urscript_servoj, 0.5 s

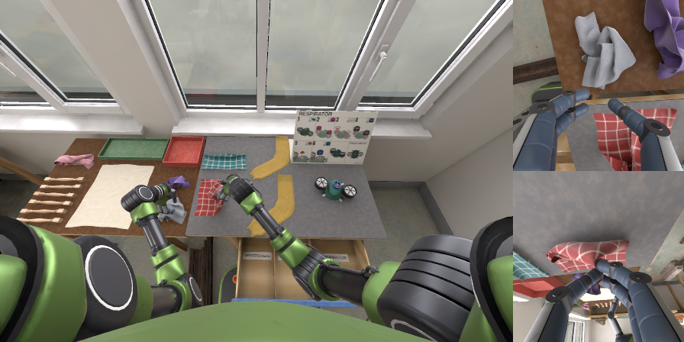R joints -41 5 95 -13 -53 -119, 476 166 867, 5 52 -85, -100 8 -1, 0, tips 0 -4 146, 12 6 147, -12 6 147. L joints 33 -7 112 27 -76 136, 425 392 852, -1 0 -100, 98 -19 -1, 26, tips 0 22 145, 12 -21 147, -12 -21 147. Torso joints 659. Base. Head 0 57. Camera 102 2 1651, 54 0 -84, 0 -100 0
servoj([-0.7185, 0.0950, 1.6625, -0.2307, -0.9173, -2.0800]) # right
rq_move(255) # right
set_thumb([0.000, -0.004, 0.146]) # right
set_index([0.012, 0.006, 0.147]) # right
set_middle([-0.012, 0.006, 0.147]) # right
servoj([0.5846, -0.1268, 1.9633, 0.4753, -1.3295, 2.3705]) # left
rq_move(202) # left
set_thumb([0.000, 0.022, 0.145]) # left
set_index([0.012, -0.021, 0.147]) # left
set_middle([-0.012, -0.021, 0.147]) # left
set_torso([0.659])
set_base([0.000, 0.000, 0.0000])
set_head([0.0017, 0.9992])

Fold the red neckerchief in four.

set_thumb([0.000, 0.019, 0.132]) # right
set_index([0.012, -0.011, 0.138]) # right
set_middle([-0.012, -0.013, 0.138]) # right
servoj([0.3305, -0.2260, 1.9336, 0.3388, -1.1137, 2.5807]) # left
set_thumb([0.000, 0.023, 0.146]) # left
set_index([0.012, -0.021, 0.146]) # left
set_middle([-0.012, -0.021, 0.146]) # left
